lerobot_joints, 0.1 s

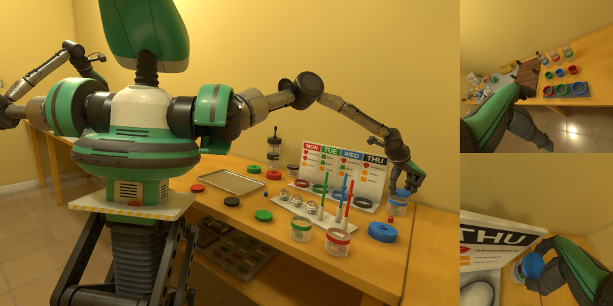R joints -48 133 -64 63 -114 -29 -40, 274 -843 87, 0 0 -100, 35 -94 0, 52, tips 15 14 124, 24 81 125, 6 81 125, -10 42 56, -22 42 51. L joints -6 82 59 123 90 -99 26, 378 382 340, 0 0 -100, -100 0 0, 96, tips 15 12 123, 21 -106 124, 4 -106 125, -13 -107 122, -28 -104 102. Torso joints 232. Base. Camera -597 -325 408, 96 12 -25, 14 -99 5
{"right_j1.pos": -48.4, "right_j2.pos": 133.2, "right_j3.pos": -63.8, "right_j4.pos": 63.0, "right_j5.pos": -113.6, "right_j6.pos": -28.9, "right_j7.pos": -40.1, "right_grip.pos": 54, "right_thumb_x.pos": 15.3, "right_thumb_y.pos": 14.3, "right_thumb_z.pos": 124.5, "right_index_x.pos": 23.6, "right_index_y.pos": 81.2, "right_index_z.pos": 125.4, "right_middle_x.pos": 6.3, "right_middle_y.pos": 80.7, "right_middle_z.pos": 125.0, "right_ring_x.pos": -10.5, "right_ring_y.pos": 42.2, "right_ring_z.pos": 55.8, "right_little_x.pos": -21.9, "right_little_y.pos": 41.7, "right_little_z.pos": 50.6, "left_j1.pos": -6.4, "left_j2.pos": 82.3, "left_j3.pos": 58.9, "left_j4.pos": 122.6, "left_j5.pos": 89.9, "left_j6.pos": -98.7, "left_j7.pos": 26.3, "left_grip.pos": 100, "left_thumb_x.pos": 15.0, "left_thumb_y.pos": 12.0, "left_thumb_z.pos": 123.1, "left_index_x.pos": 21.1, "left_index_y.pos": -105.7, "left_index_z.pos": 124.2, "left_middle_x.pos": 4.0, "left_middle_y.pos": -106.2, "left_middle_z.pos": 125.3, "left_ring_x.pos": -12.5, "left_ring_y.pos": -106.9, "left_ring_z.pos": 121.5, "left_little_x.pos": -28.2, "left_little_y.pos": -104.4, "left_little_z.pos": 102.2, "t1.pos": 232.5, "forward.pos": 0.0, "left.pos": 0.0, "turn_left.pos": 0.0}

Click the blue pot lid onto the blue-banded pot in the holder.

{"right_j1.pos": -48.2, "right_j2.pos": 133.1, "right_j3.pos": -63.3, "right_j4.pos": 63.5, "right_j5.pos": -113.3, "right_j6.pos": -28.2, "right_j7.pos": -40.8, "right_grip.pos": 38, "right_thumb_x.pos": 18.1, "right_thumb_y.pos": 47.7, "right_thumb_z.pos": 115.9, "right_index_x.pos": 21.8, "right_index_y.pos": 62.2, "right_index_z.pos": 122.3, "right_middle_x.pos": 6.1, "right_middle_y.pos": 62.9, "right_middle_z.pos": 120.1, "right_ring_x.pos": -10.2, "right_ring_y.pos": 42.2, "right_ring_z.pos": 55.8, "right_little_x.pos": -21.5, "right_little_y.pos": 41.7, "right_little_z.pos": 50.5, "left_j1.pos": -6.4, "left_j2.pos": 82.4, "left_j3.pos": 58.9, "left_j4.pos": 122.6, "left_j5.pos": 89.9, "left_j6.pos": -98.7, "left_j7.pos": 26.3, "left_grip.pos": 100, "left_thumb_x.pos": 15.0, "left_thumb_y.pos": 12.0, "left_thumb_z.pos": 123.1, "left_index_x.pos": 21.1, "left_index_y.pos": -105.7, "left_index_z.pos": 124.2, "left_middle_x.pos": 4.0, "left_middle_y.pos": -106.2, "left_middle_z.pos": 125.3, "left_ring_x.pos": -12.5, "left_ring_y.pos": -106.9, "left_ring_z.pos": 121.5, "left_little_x.pos": -28.2, "left_little_y.pos": -104.4, "left_little_z.pos": 102.2, "t1.pos": 232.5, "forward.pos": 0.0, "left.pos": 0.0, "turn_left.pos": 0.0}
